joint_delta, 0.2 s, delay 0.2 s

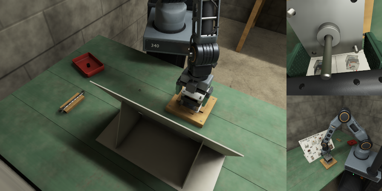R joints -18 34 119 0 27 43, 432 121 900, 1 0 -100, 41 91 0, 94. Torso joints 569. Base. Camera 967 16 1465, -66 -10 -74, -16 99 1

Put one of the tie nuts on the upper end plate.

R497396509500595503449 B500500500
